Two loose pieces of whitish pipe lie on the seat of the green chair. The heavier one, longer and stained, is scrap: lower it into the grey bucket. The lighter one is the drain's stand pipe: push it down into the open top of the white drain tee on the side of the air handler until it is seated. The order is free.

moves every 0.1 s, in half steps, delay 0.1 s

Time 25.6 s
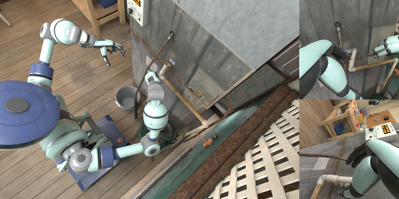C567 R523702366545580540445489583053t515513624i524581625m506582625r490540566e515727277 L469683387541583462419514443083t515501625i523402626m506403625r490460566e368689429

R520478396504502488500 L540566458519544501500t500502499i500501499r500500501
R520480396503502485500e503510438 L541570456518544498500t500502500i500499500m500501500r500500501
R520480396503502485500e499510436 L543572457522544496500t500489501i500505501m500507500r500500498
R520480396502502487500i500501500 L544574455523544495500t500497500i500503500m501502500r501500500
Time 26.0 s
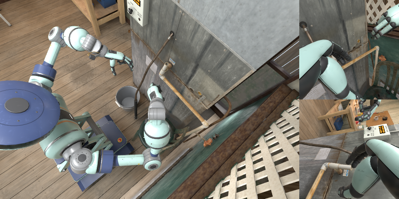C567 R528698343553574542445492583054t515512624i524581625m506582625r490540566e517728259 L478698378528589463405520476082t515502625i523404625m506405625r490460566e377696429

R520480396502502487500 L545574451522544494500t500496500i500502500m500502500r501500500
R519480395503502485500 L544580448523544492500t501484499i500509500m500509499r500500498
R519480398503502485500 L546580447524540490500t500501499i500501500m500501500r499500500
R519480398504502488500 L544582445525538489500t500504499i500502499m500499500e565540475
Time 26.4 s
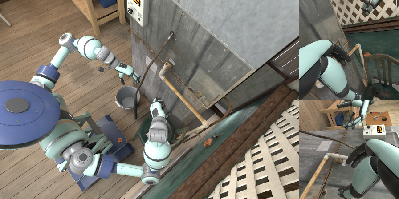C567 R533694321562566543446496584055t515512624i524582625m506582625r490540566e515729241 L488716369521594472404525512066t515491625i523409626m506412625r491460565e389705427

R518482402504504488500 L544580445527536487500
R516484413503504490500m500501500e485506462 L542580444527534487500t500501500i500502500m500501500r500500501
R514486429501502491500 L544580443527530487500
R509492453500500493500 L544580443527528487500t500497500i500503500m500503500
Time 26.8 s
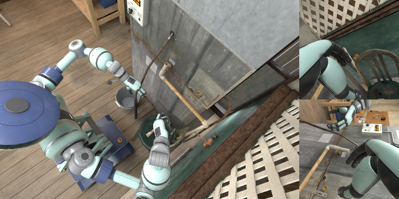C567 R538690301568559543448499585055t515512624i524582625m506582625r490540566e510730226 L498734358523596485414527543068t515495624i523412625m506411625r490460566e401712422

R504496478 L543582440528526488500t500492500i500504500m500503500r500500499
L541580439528522488500t500499500i501500500m500501500r501500500
L541580439528518488500t500499500i501502500m500502500e561526445
L541580439531516488500t500492500i500505500m500505500r500500499
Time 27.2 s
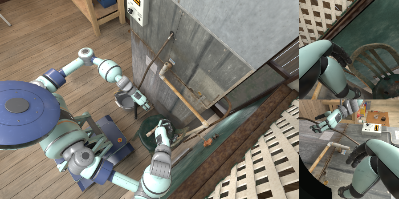C567 R540689295570557543447500585055t515512624i524582625m506582625r490540566e509731223 L509752346529596500426523564060t515489625i523415626m506414625r490460566e414719413

L541578436533514489500t500499500i500501500m500501500r499500500
L539576435531510491500t500499500i500502500m500502500
L538574436530508492500r500500501
L534564443527504493500i500501500m500501500
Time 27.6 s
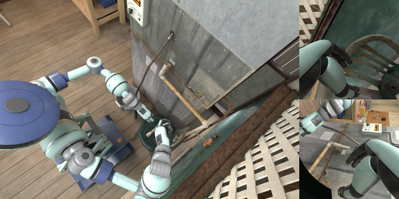C567 R540689295570557543448501585055t515512624i524582625m506582625r490540566e509731223 L519769333537591518435511575055t515487625i524417626m506417625r490460566e427724399

L528550454523502495500t500493500i500503500m500503500r500500499e533544430
L518534468515502496500t500499500i500501500m500501500r501500500
L503516485507500497500t500495500i500503500m500503500r500500499
Lt500503500i499500500m501500500r500500501
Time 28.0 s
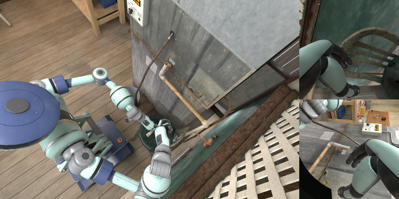C567 R540689295570557543448501585055t515512624i524582625m506582625r490540566e509731223 L526781324541585532437500578049t515484625i524420626m506420625r490460566e434731385

Li500499500
Li500499500m500499500
L498498499
hold
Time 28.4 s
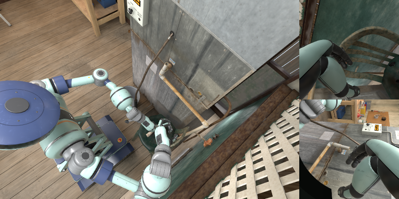C567 R540689295570557543448501585055t515512624i524582625m506582625r490540566e509731223 L526781324541585533437500578051t515486625i524419626m507420625r490460566e434731384

R497504498 L497502498
R497510498e503514512 L497508498e500514497
R497518498e503522512 L497518498e500522497
R497524498e506528512 L497526498e501530498
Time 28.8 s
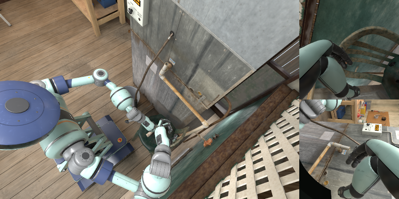C567 R540690295570557543448501585055t515512624i524582625m506582625r490540566e509732223 L526782324541585533437500578052t515487625i524420626m506420625r490460566e434732384

R497530498e506534512 L497530498e501536498
R497538498e505542511 L497536498e501542498
R498542496e505546511 L498540499e500546497
R498550496e503552510 L496550499e500552497
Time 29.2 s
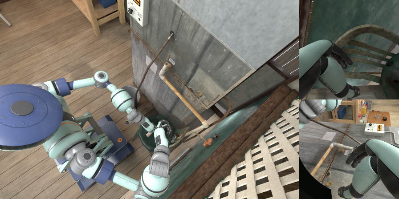C567 R539697295570557543448500585055t515512624i524582625m506582625r490540566e509739223 L526789324541585533437500578052t515487625i524420626m506420625r490460566e434739384

R497554498e500558510 L497556498e500554497
R497548498e503550510 L497548498e500550497
R497542498e503546510 L497542498e500546497
R497536498e505540511 L496536499e500542497
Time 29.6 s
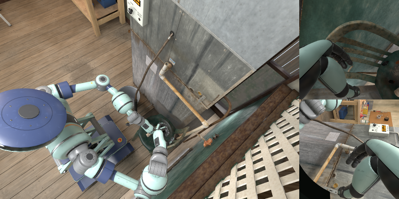C567 R539708295570557543448500585055t515512624i524582625m506582625r490540566e509750223 L526800324541585533437500578052t515487625i524420626m506420625r490460566e434750384

R497534498e505538511 L496534499e501540498
R497538498e505542511 L498536499e501542498
R498542499e505546511 L498542499e502546497
R500546497e503550510 L497546498e501550496
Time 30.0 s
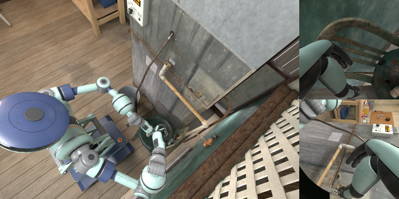C567 R539716295570557543448501585055t515512624i524582625m506582625r490540566e509758223 L526809324541585533437500578052t515487625i524420626m506420625r490460566e434758384

R498544496e501548508 L497544498e500546497
R497540498e503544510 L497538498e500542497
R497536498e503540510 L497536498e501542498
R497536498e505540511 L497538498e501542498
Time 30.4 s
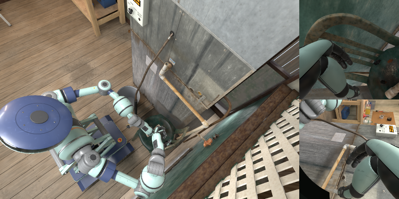C567 R539726295570557543448500585055t515512624i524582625m506582625r490540566e508768223 L526818324541585533437500578052t515487625i524420626m506420625r490460566e434768384

R497538498e505542511 L498538499e501542498
R498542499e503546510 L498542499e500546497
R498542499e501544508 L497540500e500546497
R497536498e504540508 L496536499e501542498
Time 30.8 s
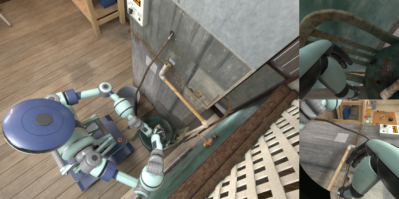C567 R539735295570557543448500585055t515512624i524582625m506582625r490540566e509777223 L526827324541585533437500578052t515487625i524420626m506420625r490460566e434776384

R497536498e504542508 L497538498e501542498
R497542498e503546510 L497542498e500546497
R500538497e503542510 L498538499e500542497
R500534497e503538510 L497534500e501540498
